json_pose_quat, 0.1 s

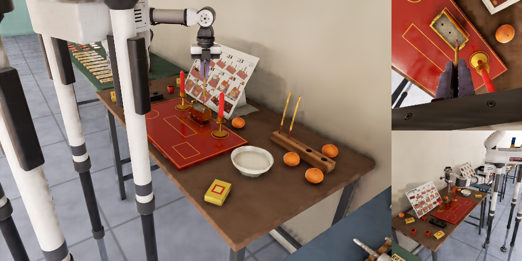R 623 -2 228, 0 1 -100, 64 -76 0, 6. Base. Camera -311 -653 631, 69 52 -50, 60 -80 1
{"arm": {"position": [0.623, -0.002, 0.228], "rotation": [0.003, -0.939, -0.343, -0.001], "gripper": 0.006}, "base": [0.000, 0.000, 0.000]}

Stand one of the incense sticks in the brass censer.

{"arm": {"position": [0.623, -0.002, 0.225], "gripper": 0.000}}
